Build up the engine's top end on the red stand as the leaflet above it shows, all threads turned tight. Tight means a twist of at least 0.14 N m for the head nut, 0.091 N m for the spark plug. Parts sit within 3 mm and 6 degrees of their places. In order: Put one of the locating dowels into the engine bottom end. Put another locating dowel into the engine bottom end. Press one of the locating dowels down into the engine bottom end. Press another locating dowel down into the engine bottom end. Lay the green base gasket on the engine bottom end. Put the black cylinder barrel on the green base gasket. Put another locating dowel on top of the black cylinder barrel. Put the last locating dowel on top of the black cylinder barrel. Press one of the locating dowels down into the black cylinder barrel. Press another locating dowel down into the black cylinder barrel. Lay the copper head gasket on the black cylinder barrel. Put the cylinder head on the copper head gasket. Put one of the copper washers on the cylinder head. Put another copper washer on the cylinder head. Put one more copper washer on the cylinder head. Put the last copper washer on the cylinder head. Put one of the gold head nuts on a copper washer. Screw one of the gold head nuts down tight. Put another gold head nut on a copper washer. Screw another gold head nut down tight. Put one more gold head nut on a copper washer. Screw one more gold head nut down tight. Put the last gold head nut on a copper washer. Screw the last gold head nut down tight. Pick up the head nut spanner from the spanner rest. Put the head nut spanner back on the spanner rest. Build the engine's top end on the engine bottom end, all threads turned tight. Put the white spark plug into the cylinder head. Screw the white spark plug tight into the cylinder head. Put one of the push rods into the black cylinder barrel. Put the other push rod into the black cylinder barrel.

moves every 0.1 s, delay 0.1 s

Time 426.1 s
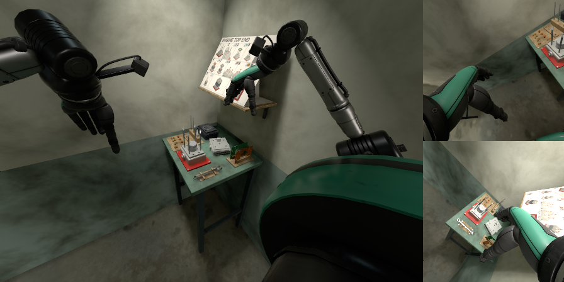C533 R524540366500600501434499575096t515488623i521606624m504606625r487607622l472604602e593549314 L436552327500600499566499425096t515512623i521394624m504394625r487393622l472396602e404526240 E459531

hold
B501503494
B503509479
B506516463
B507519455
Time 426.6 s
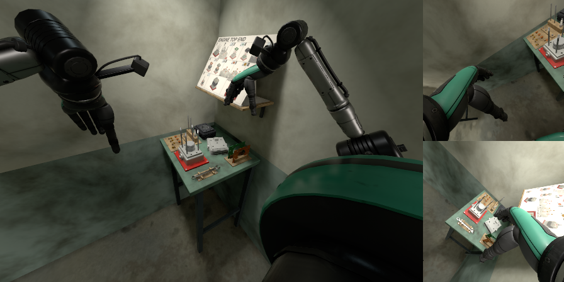C533 R524541366500600501434499575096t515488623i521606624m504606625r487607622l472604602e592549316 L436552326500600499566499425096t515512623i521394624m504394625r487393622l472396602e404526239 E459531

B506517460
B503511476
hold
B500500499
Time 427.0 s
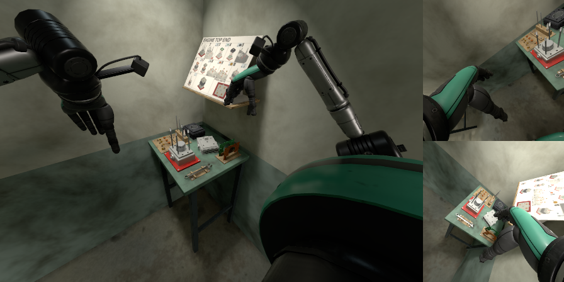C533 R524540366500600501434499575096t515488623i521606624m504606625r487607622l472604602e594549315 L436552327501600499566499425096t515512623i521394624m504394625r487393622l472396602e406526241 E459531

B501500497
B501502494
L498500499 B501503493
B501504491
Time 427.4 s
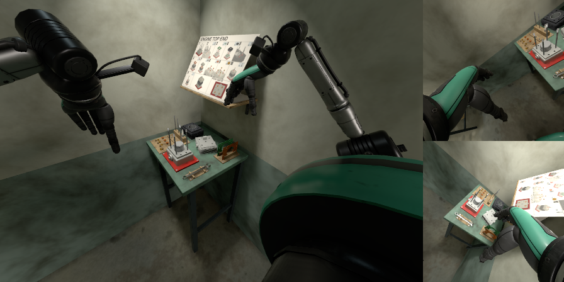C533 R524541366500600501434499575096t515488623i521606624m504606625r487607622l472604602e592549314 L436552326500600499566499425096t515512623i521394624m504394625r487393622l472396602e404526240 E459531

B502505490
B502506488
B502506487
B502506485
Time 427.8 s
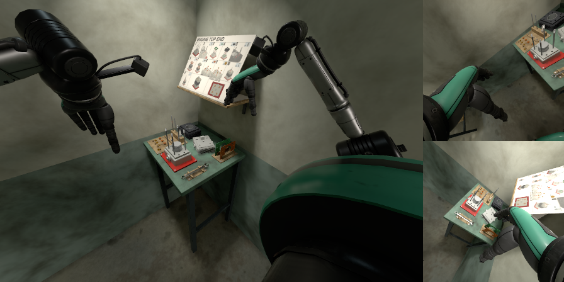C533 R524541366500600501434499575096t515488623i521606624m504606625r487607622l472604602e593549315 L436552327500600499566499425096t515512623i521394624m504394625r487393622l472396602e405526240 E459531

B502506484
R500499499 B502507483
B502508483
B503508482
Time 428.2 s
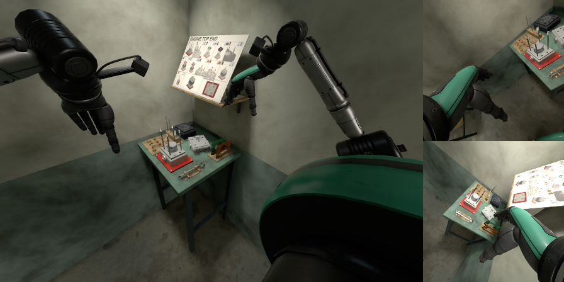C533 R524541366500600501434499575096t515488623i521606624m504606625r487607622l472604602e593549315 L436552327500600499566499425096t515512623i521394624m504394625r487393622l472396602e405526240 E459531

B503508482
B503508481
B502508482
B502508481
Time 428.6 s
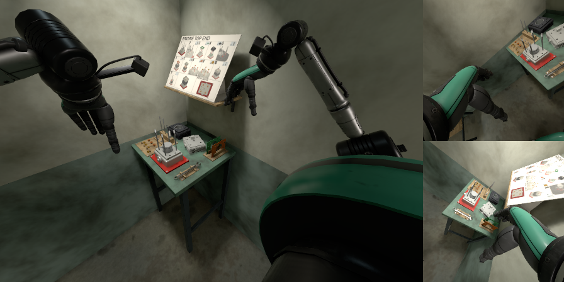C533 R524540366500600501434499575096t515488623i521606624m504606625r487607622l472604602e593549315 L436552327500600499566499425096t515512623i521394624m504394625r487393622l472396602e405526240 E459531

B502508482
B503508482
B503507483
B503507484
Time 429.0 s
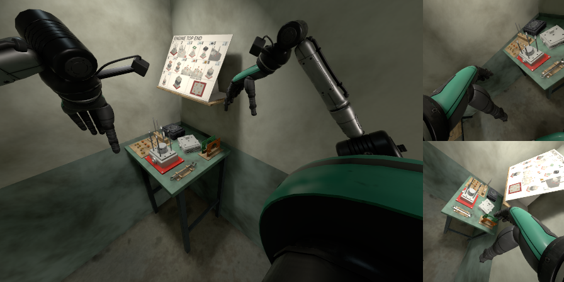C533 R524540366500600501434499575096t515488623i521606624m504606625r487607622l472604602e593549315 L436552327500600499566499425096t515512623i521394624m504394625r487393622l472396602e405526240 E459531

B502506485
B502506486
B502506487
B502505488
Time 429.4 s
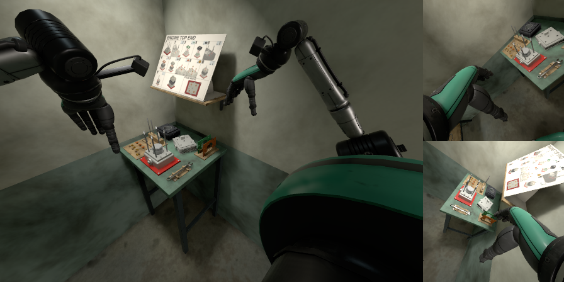C533 R524540366500600501434499575096t515488623i521606624m504606625r487607622l472604602e593549315 L436552327500600499566499425096t515512623i521394624m504394625r487393622l472396602e405526240 E459531

B501504490
B501504491
B501503493
B501502495
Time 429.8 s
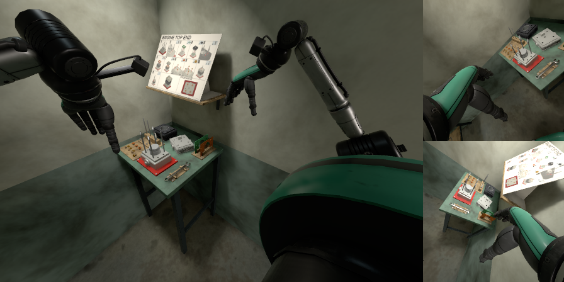C533 R524541366500600501434499575096t515488623i521606624m504606625r487607622l472604602e593549315 L436552327500600499566499425096t515512623i521394624m504394625r487393622l472396602e405526240 E459531

B500501497
hold
hold
hold
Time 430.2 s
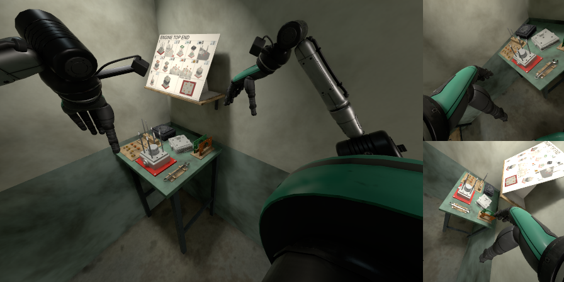C533 R524540366500600501434499575096t515488623i521606624m504606625r487607622l472604602e593549314 L436552327500600499566499425096t515512623i521394624m504394625r487393622l472396602e405526240 E459531

B500501499
B501501498
B501502497
B501501496
B500502496
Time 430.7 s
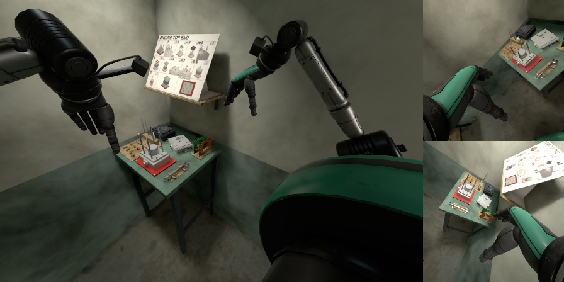C533 R524540366500600501434499575096t515488623i521606624m504606625r487607622l472604602e593549315 L436552327500600499566499425096t515512623i521394624m504394625r487393622l472396602e405526240 E459531

B500502495
B500502495
B501502494
B501503494
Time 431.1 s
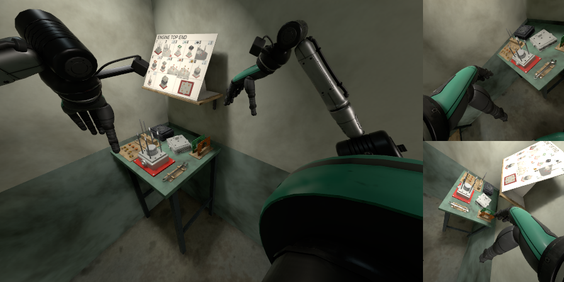C533 R524540366500600501434499575096t515488623i521606624m504606625r487607622l472604602e593549315 L436552327500600499566499425096t515512623i521394624m504394625r487393622l472396602e404526240 E459531

B501503493
B501503493
B501503493
B501504493
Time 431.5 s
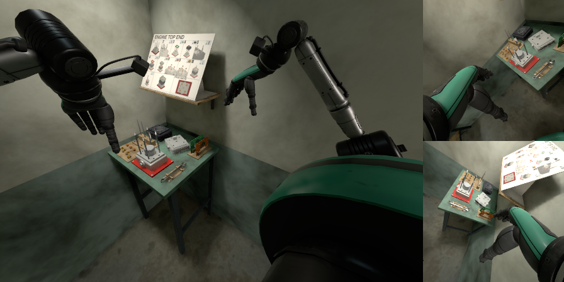C533 R524540366500600501434499575096t515488623i521606624m504606625r487607622l472604602e593549314 L436552327500600499566499425096t515512623i521394624m504394625r487393622l472396602e405526240 E459531

B501504492
B502504491
B500500500
hold
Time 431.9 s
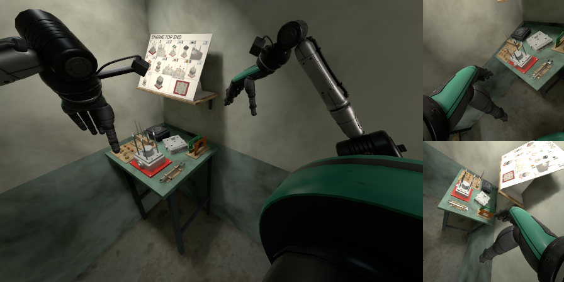C533 R524540366500600501434499575096t515488623i521606624m504606625r487607622l472604602e593549315 L436552327500600499566499425096t515512623i521394624m504394625r487393622l472396602e405526241 E459531

hold
hold
hold
hold
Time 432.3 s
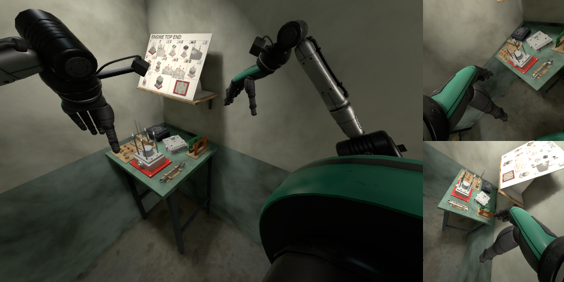C533 R524540366500600501434499575096t515488623i521606624m504606625r487607622l472604602e593549315 L436552327500600499566499425096t515512623i521394624m504394625r487393622l472396602e404526241 E459531

hold
hold
hold
hold
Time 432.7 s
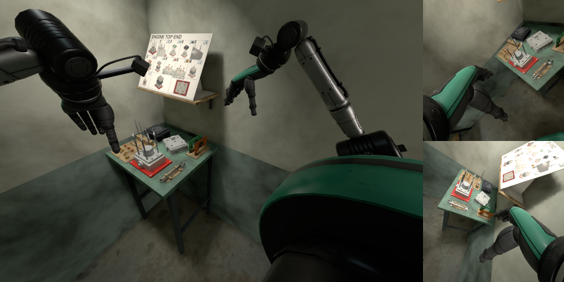C533 R524541366500600501434499575096t515488623i521606624m504606625r487607622l472604602e593549314 L436552327500600499566499425096t515512623i521394624m504394625r487393622l472396602e405526240 E459531

hold
hold
hold
hold
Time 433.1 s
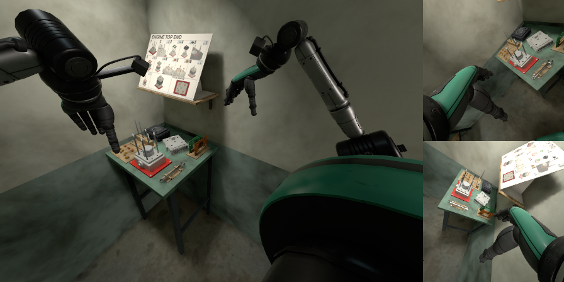C533 R524540366500600501434499575096t515488623i521606624m504606625r487607622l472604602e593549314 L436552327500600499566499425096t515512623i521394624m504394625r487393622l472396602e405526240 E459531

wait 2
E507501
E525505
E550510
E579516
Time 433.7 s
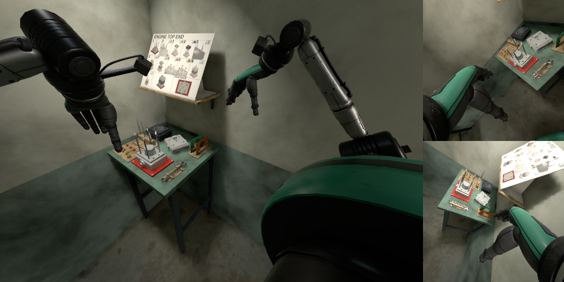C534 R528540366500600501436499577096t515488623i521606624m504606625r487607622l472604602e595549312 L439552328500600499564499423096t515512623i521394624m504394625r487393622l472396602e405525243 E460531

E607521
E632526
E653529
E668532
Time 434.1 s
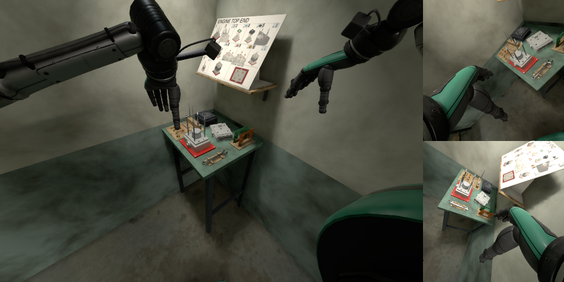C539 R577538346500600501470499595096t515488623i521606624m504606625r487607622l472604602e620547271 L480550344500600499531499405096t515512623i521394624m504394625r487393622l472396602e417524278 E482536

E678534
E681536
E679535
E670534
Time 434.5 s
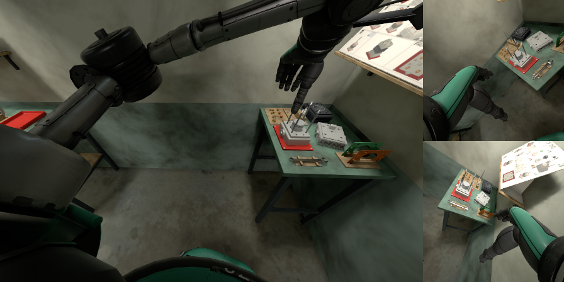C546 R635536267501600501539499592096t515488623i521606624m504606625r487607622l472604602e618544183 L561547329499600499461499408096t515512623i521394624m504394625r487393622l472396602e470521320 E523543

E656530
E637527
E612522
E584516
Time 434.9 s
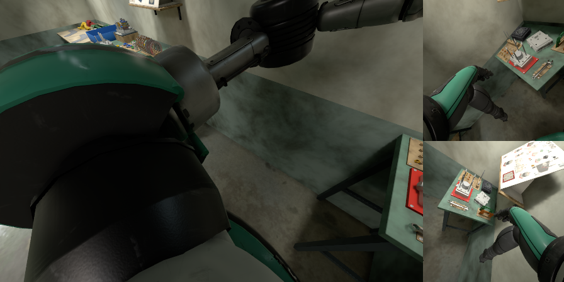C552 R629534175501600500588499547096t515488623i521606624m504606625r487607622l472604602e563542120 L610545270499600500412499453096t515512623i521394624m504394625r487393622l472396602e534519320 E562551

E553510
hold
hold
hold
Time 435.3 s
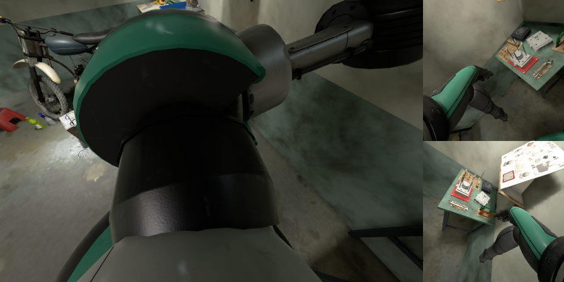C555 R608533141501600500598499520096t515488623i521606624m504606625r487607622l472604602e529542107 L617544237499600500402499480096t515512623i521394624m504394625r487393622l472396602e558518307 E579554

hold
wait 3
E494499
E480496
E458491
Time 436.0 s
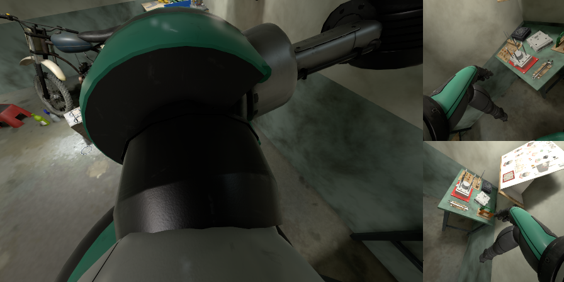C555 R607533140501600500598499519096t515488623i521606624m504606625r487607622l472604602e527542107 L617544236499600500402499481096t515512623i521394624m504394625r487393622l472396602e559518307 E579554

E434486
E409480
E386475
E364471
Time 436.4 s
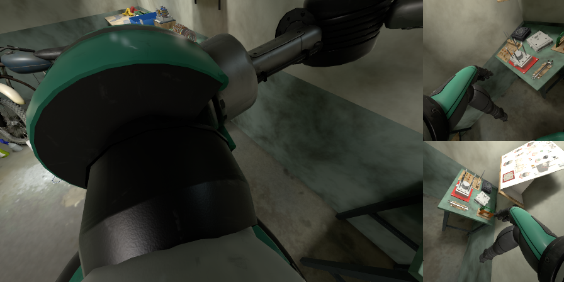C553 R624533165501600500592499540096t515488623i521606624m504606625r487607622l472604602e554542116 L613545261499600500408499460096t515512623i521394624m504394625r487393622l472396602e541519318 E567552

E346467
E331464
E320461
E313460
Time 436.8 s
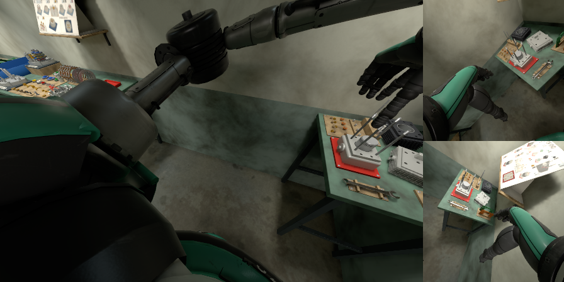C547 R640535246501600500553499585096t515488623i521606624m504606625r487607622l472604602e610544165 L576547319499600499447499415096t515512623i521394624m504394625r487393622l472396602e484521324 E532544

E309459
E310459
E314460
E323462
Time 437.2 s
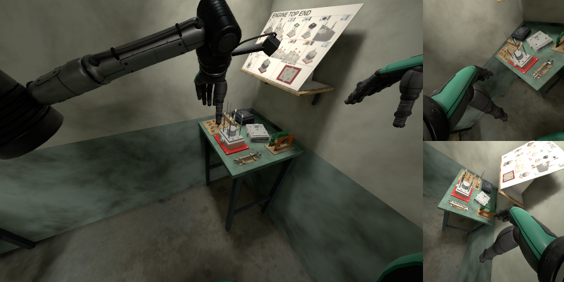C538 R587539338500600501478499598096t515488623i521606624m504606625r487607622l472604602e623548260 L491550345500600499523499403096t515512623i521394624m504394625r487393622l472396602e422524284 E487535

E335465
E351468
E370472
E392477
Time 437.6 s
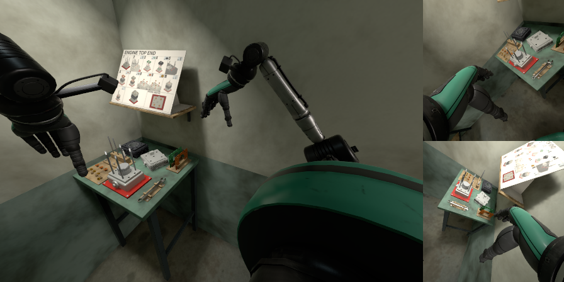C528 R494543368500600501420499559096t515488623i521606624m504606625r487607622l472604602e572552332 L416554310500600499581499441096t515512623i521394624m504394625r487393622l472396602e404528219 E446526

E416482
E442487
hold
hold
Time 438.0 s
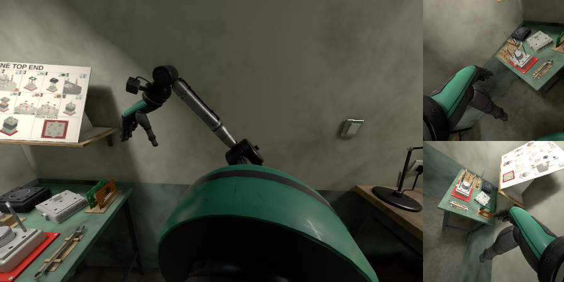C522 R439545354499600501403499523096t515488623i521606624m504606625r487607622l472604602e525554352 L390557271501600500597499477096t515512623i521394624m504394625r487393622l472396602e415530182 E423521

hold
hold
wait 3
E502500
E512500
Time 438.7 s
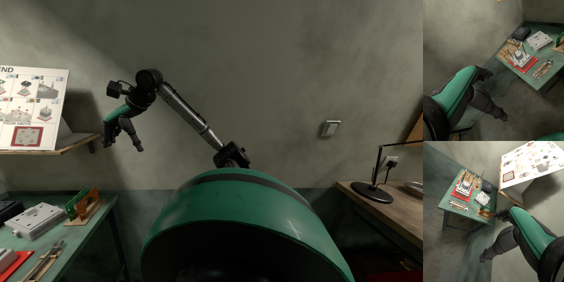C521 R433546351499600501402499518096t515488623i521606624m504606625r487607622l472604602e519554353 L388557265501600500598499482096t515512623i521394624m504394625r487393622l472396602e417531178 E420520

E530499
E554498
E579497
E603496
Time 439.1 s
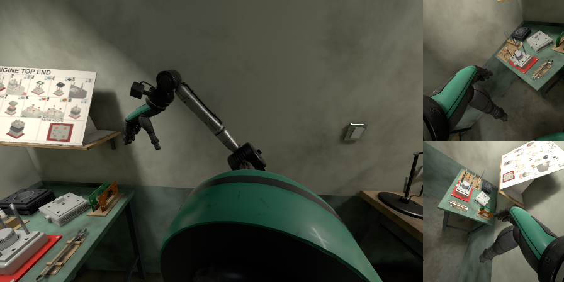C521 R450545359499600501405499531096t515488623i521606624m504606625r487607622l472604602e535554349 L394557279501600500595499470096t515512623i521394624m504394625r487393622l472396602e412531189 E428520

E625496
E645495
E662494
E675494
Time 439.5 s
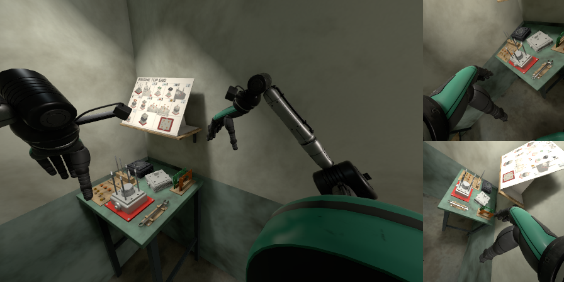C521 R521545366500600501433499574096t515488623i521606624m504606625r487607622l472604602e591554316 L434557324500600499568499426096t515512623i521394624m504394625r487393622l472396602e404530237 E458519

E684493
E690493
E691493
E689493
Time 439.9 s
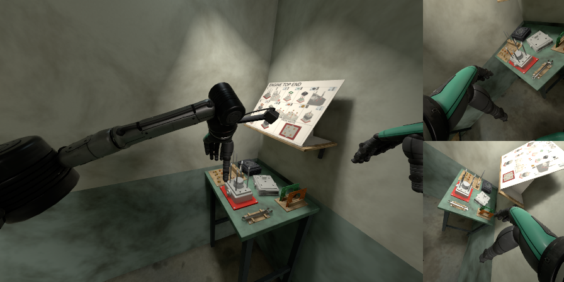C520 R611546312501600501502499600096t515488623i521606624m504606625r487607622l472604602e627554228 L519557342500600499498499400096t515512623i521394624m504394625r487393622l472396602e438531300 E501517

E682494
E671494
E657494
E640495
